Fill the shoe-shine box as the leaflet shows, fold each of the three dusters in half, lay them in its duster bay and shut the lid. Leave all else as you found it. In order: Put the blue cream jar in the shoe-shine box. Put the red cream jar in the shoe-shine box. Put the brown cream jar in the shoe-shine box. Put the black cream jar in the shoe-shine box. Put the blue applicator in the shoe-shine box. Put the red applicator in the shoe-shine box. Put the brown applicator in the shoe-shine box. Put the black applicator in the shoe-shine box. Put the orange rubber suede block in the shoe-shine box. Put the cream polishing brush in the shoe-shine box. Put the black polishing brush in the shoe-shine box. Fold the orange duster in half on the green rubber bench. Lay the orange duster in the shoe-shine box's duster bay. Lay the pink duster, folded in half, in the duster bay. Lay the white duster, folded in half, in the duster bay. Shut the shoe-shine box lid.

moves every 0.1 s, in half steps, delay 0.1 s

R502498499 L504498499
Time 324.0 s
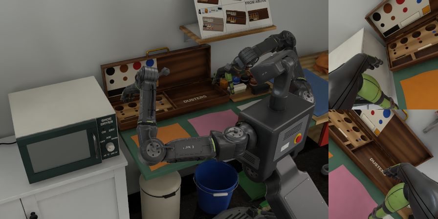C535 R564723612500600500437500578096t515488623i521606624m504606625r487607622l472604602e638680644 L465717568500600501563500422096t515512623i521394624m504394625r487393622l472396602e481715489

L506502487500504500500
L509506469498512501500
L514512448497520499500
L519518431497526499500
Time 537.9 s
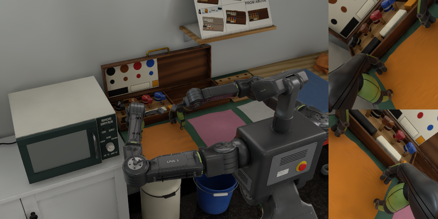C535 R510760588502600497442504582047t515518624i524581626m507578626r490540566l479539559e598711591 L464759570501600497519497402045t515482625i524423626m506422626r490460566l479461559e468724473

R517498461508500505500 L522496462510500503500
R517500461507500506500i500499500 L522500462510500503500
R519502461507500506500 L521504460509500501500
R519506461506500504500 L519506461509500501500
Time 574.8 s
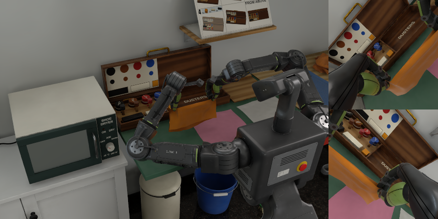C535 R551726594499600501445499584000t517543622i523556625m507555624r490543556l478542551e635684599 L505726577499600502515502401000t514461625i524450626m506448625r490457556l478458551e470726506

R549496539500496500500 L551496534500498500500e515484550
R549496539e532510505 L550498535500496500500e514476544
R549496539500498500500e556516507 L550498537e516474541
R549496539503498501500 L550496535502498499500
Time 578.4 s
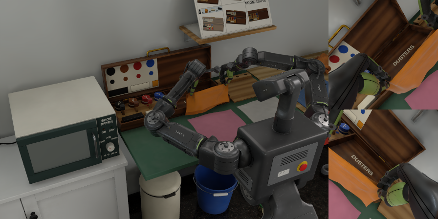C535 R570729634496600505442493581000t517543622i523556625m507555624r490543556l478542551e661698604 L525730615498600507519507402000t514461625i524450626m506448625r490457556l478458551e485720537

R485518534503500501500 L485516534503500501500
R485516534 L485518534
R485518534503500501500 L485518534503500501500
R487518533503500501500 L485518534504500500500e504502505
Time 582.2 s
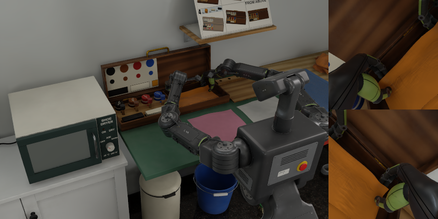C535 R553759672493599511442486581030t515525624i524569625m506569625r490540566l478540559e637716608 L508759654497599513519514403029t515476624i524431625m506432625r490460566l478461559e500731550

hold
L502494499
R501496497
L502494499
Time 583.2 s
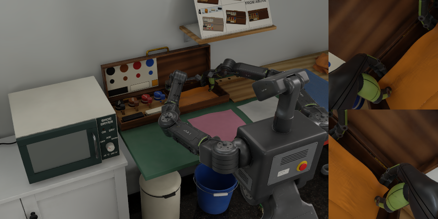C535 R553758672493599511442486581030t515525624i524569625m506569625r490540566l478540559e637716608 L509759654497599513519514403031t515476624i524431625m506429626r490460566l479461560e500730550

hold
R501496497 Lm500502500
R500496496 Lm500502500
hold
Lm500501500
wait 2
R501488497 L500488496
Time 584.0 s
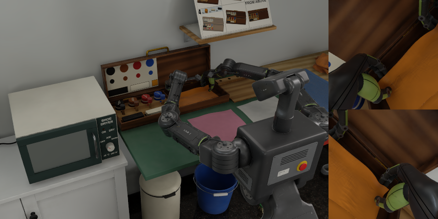C535 R553758672493599511442486581030t515525624i524569625m506569625r490540566l478540559e637716608 L509759654498599513519514403030t515476624i524431625m506431626r490460566l479461560e500730550

R504480494 L502480493
R506472487500502500500 L504472488
R508470482 L508472482
R512478474497500499500 L511478472
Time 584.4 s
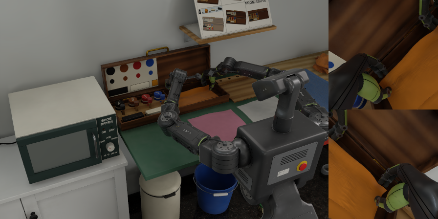C535 R553754671493599511443486581030t515525624i524569625m506569625r490540566l478540559e639713608 L509755653497599513519514403030t515476624i524431625m506431626r490460566l478461560e498729549

R516488468 L514488465497500499500
R516494464497500499500 L516494462496500500500e482498486
R516496462497500497500 L516494464496500500500e484498487
R514496469 L513494472e487498488
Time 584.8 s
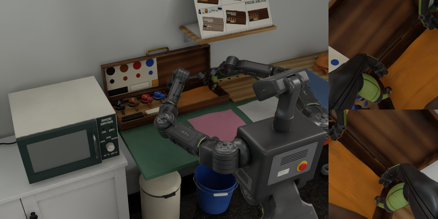C535 R556752665493599510443488581030t515525624i524569625m506569625r490540566l478540559e644712608 L512753646498599512519512403030t515476624i524431625m506431626r490460566l479461560e495729546

R509496479497500499500 L509498479497500499500
R504498488 L504498488
hold
hold
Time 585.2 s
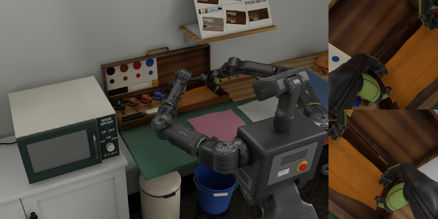C535 R558752660495599508443490581030t515525624i524569625m506569625r490540566l478540559e647711608 L513752642498599510519511402030t515476624i524431625m506431626r490460566l479461560e493729544

hold
L504502499
L502506499
L503512501
L503514501
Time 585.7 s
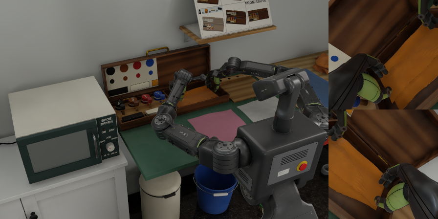C535 R558752660495600508443490581030t515525624i524569625m506569625r490540566l478540559e647711608 L514753642498599510519510402030t515476624i524431625m506431626r490460566l479461560e493729544

L503516501
L501516502
L500512500
L502506499
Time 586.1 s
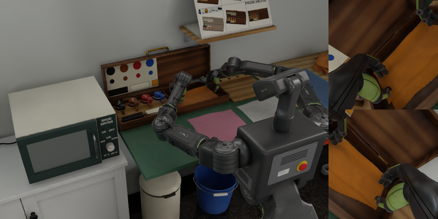C535 R558752660495600508443490581030t515525624i524569625m506569625r490540566l478540559e647711608 L514757643498599510519510402030t515476624i524431625m506431626r490460566l479461560e493731545

L501502497
hold
hold
hold
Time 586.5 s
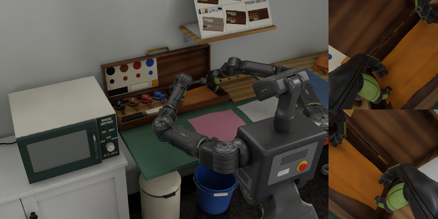C535 R558752660495600508443490581030t515525624i524569625m506569625r490540566l478540559e647711608 L514758643498599510519510402030t515476624i524431625m506431626r490460566l479461560e493732544

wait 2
L500500500
hold
L502502495
L505502490
L506500487
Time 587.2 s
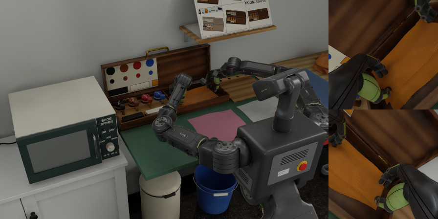C535 R558752660495600508443490581030t515525624i524569625m506569625r490540566l478540559e647711608 L514759643498599510519510402030t515476624i524431625m506431626r490460566l479461560e493732544

L507500485
L507500485
L508500486
L506500487
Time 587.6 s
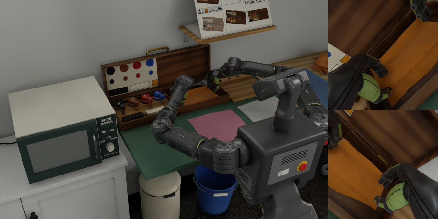C535 R558752660495600508443490581030t515525624i524569625m506569625r490540566l478540559e647711608 L516760640498599510519510402030t515476624i524431625m506431626r490460566l479461560e491733542

L505500485
L504500488
hold
hold
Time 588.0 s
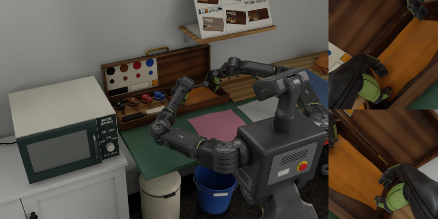C535 R558752660495600508443490581030t515525624i524569625m506569625r490540566l478540559e647711608 L516760638498599510519511402030t515476624i524431625m506431626r490460566l479461560e490734541

hold
L497494508
L494492517
L491494523
L491498521
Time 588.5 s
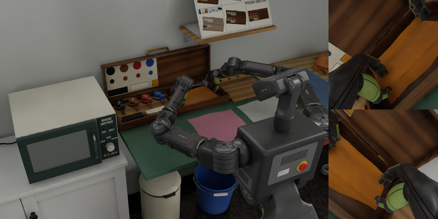C535 R558752660495600508443490581030t515525624i524569625m506569625r490540566l478540559e647711608 L515760640498599510519510402030t515476624i524431625m506431626r490460566l479461560e492733543

L493500511
L499502503
hold
hold
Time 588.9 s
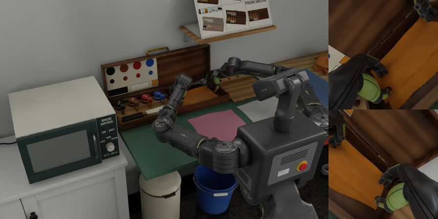C535 R558752660495600508443490581030t515525624i524569625m506569625r490540566l478540559e647711608 L514760643498599510519510402030t515476624i524431625m506431626r490460566l479461560e493733544

hold
Lt500499501
L501500497
L501502497
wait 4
Lt501501500
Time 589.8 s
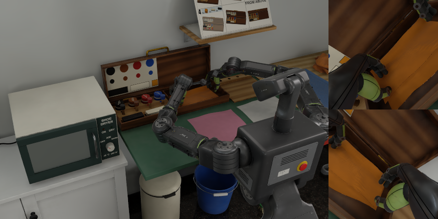C535 R558752660495600508443490581030t515525624i524569625m506569625r490540566l478540559e646711608 L514760643498599510519510402029t515475625i524431625m506431626r490460566l479461560e493733544

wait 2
L500502496
L505502490t501501500
L506502487
L507502485t501502500
L506502483t501503500
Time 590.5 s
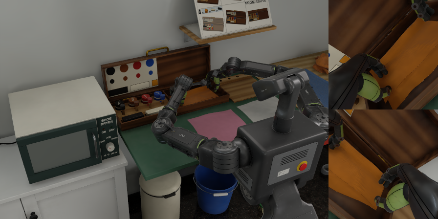C535 R558752660495600508443490581030t515525624i524569625m506569625r490540566l478540559e646711608 L515760641498599510519511402027t515473624i524431625m506431626r490460566l479461560e493734543

L508504482
L507504485
L507504485t500504501
L506504487t500505501
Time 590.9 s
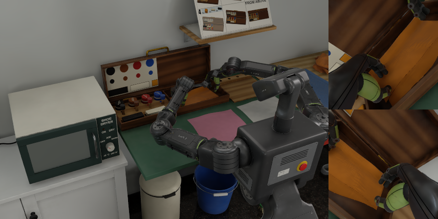C535 R558752660495600508443490581030t515525624i524569625m506569625r490540566l478540559e646711608 L516760638498599511519511402027t516473624i524431625m506431626r490460566l479461560e491734542

Lt500506501
L502504495
hold
Lt500506501
hold
R502490495 L501494497t499506502
R506476487 L500478500
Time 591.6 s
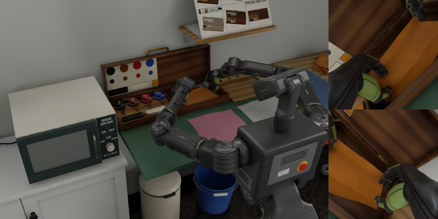C535 R558752660495600508443490581030t515525624i524569625m506569625r490540566l478540559e647710608 L516760637498599510519511402029t515475624i524431625m506431626r490460566l479461560e490734541

R512466474 L501454502
R520468458497500499500 L501434502t500498500
R529476446 L505436490500500500500t500496499
R532486439497500497500 L512452470497500499500t500496499
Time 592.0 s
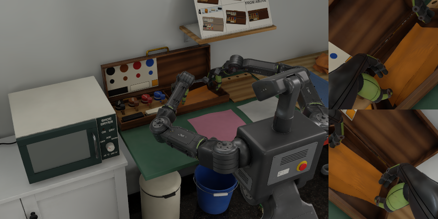C535 R560746655495600508443491581030t515525624i524569625m506569625r490540566l478540559e650708608 L516752638498599510519510402034t515480626i524431625m506431626r490460566l479461560e491731543

R533494434495500498500 L519474450496500500500
R533494434495500498500e538484492 L525486437496500500500
R533496434495500498500e535486491 L529494429495500498500e479498474
R532500432494500496500 L530494427493500498500
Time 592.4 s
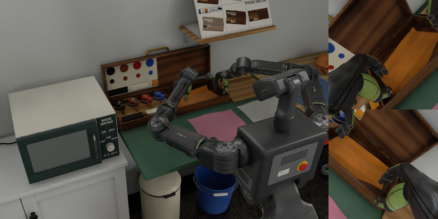C535 R568745640496600505443494582030t515525624i524569625m506569625r490540566l478540559e661704606 L521746627499600508519508402030t515476625i524431625m506431626r490460566l479461560e487728538

R530506433494502496500 L530496427493500498500
R529514436494502496500 L529504429493500498500
R527520436494502496500 L529512431491502499500
R527522436492504497500 L528522434491504499500
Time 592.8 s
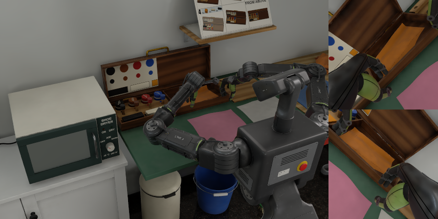C535 R575747626499600502443498582030t515525624i524569625m506569625r490540566l478540559e667704605 L527746611499600503519503402030t515476625i524431625m506431626r490460566l479461560e483729534

R527524436492504497500 L529526436490504497500
R527524436494504496500 L529528436490504497500
R525524437494502496500 L529528436493504498500
R524522440494502496500 L529528436493504498500e488506481
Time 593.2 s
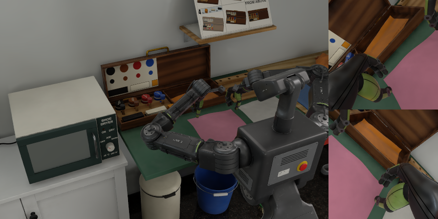C535 R580752614501600498446502584030t515525624i524569625m506569625r490540566l478540559e669705604 L532751599500600498517498401030t515476625i524431625m506431626r490460566l479461560e481732531

R521522449494502496500 L524526444493504498500e492506484
R514522465 L517524459
R509524479 L512524476497502499500
R506524487 L508524486
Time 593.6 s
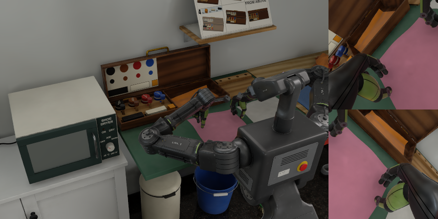C535 R584757603503600494447506585030t515525624i524569625m506569625r490540566l478540559e671706604 L537757587501600494514494401030t515476625i524431625m506431626r490460566l479461560e480734527

R503518492 L503520492
R502514493 L502514493
R500508496 L500508496
R501502497 L501502497
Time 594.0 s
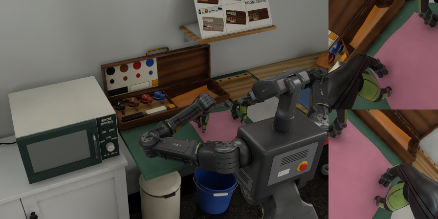C535 R585762602503600494447507585030t515525624i524569625m506569625r490540566l478540559e671709605 L538762585501600493514493401030t515476625i524431625m506431626r490460566l479461560e479737526

hold
hold
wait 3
R499500498 L501500497
R501502497 L501502497
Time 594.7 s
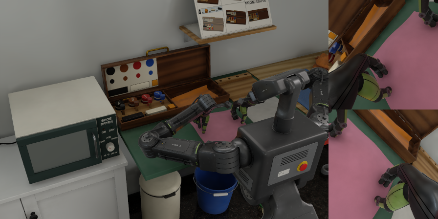C535 R585762601504600494447507584030t515525624i524569625m506569625r490540566l478540559e671709605 L538762585501600493514493401030t515476625i524431625m506431626r490460566l479461560e479737525

R501504497 L499504498
R501504497 L501506497
R501506497
Ri500500501 L500504496
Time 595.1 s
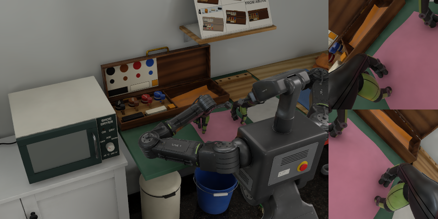C535 R585763601503600495447506584029t515525624i524568625m506569625r490540566l478540559e671709605 L538763585501600494514494401029t515476625i524432625m506431625r490460566l479461560e479738525

R503506492m500500501 L502504493
R506506487i500501501 L504504488m501500500
R506506483 L506504483
R507506478m501499500 L507504480
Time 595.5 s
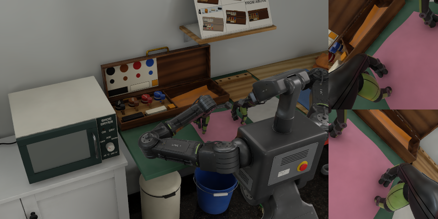C535 R586762601503600495447505585031t515525624i523571626m506570626r490540566l478540559e671709605 L539763584501600494514494401031t515476625i524428626m507430625r490460566l479461560e479738525

R509504477i501498500 L507504480m500501500
R507504478i501495499 L507504480i500505500
R507504478i501493499 L507504480i500506499
R507504478i500492499m499500500 L507504480i500507499
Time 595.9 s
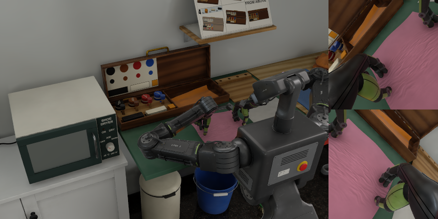C535 R587762597503600495447505585032t515525624i524573626m507569626r490540566l478540559e671709605 L540763581501600494514494401032t515475625i524427626m507431625r490460566l479461560e479738524

R507504480 L507504480i499508499
R506504481i499493499 L506502483i499507499
L504502488
Ri499493498 L502502493
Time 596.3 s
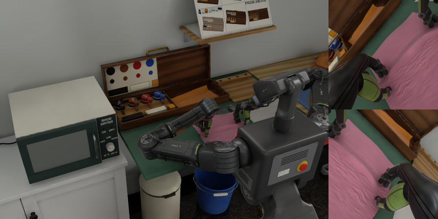C535 R587763595503600495447506585030t515525624i524569626m506569626r490540566l478540559e671709605 L541763578501600494514494401029t515475625i523434625m507431625r490460566l479461560e479738524

Lm499501500
Li500501500
R502502495i500503501
Ri500504501 Li500497500
Ri500504501m501498500
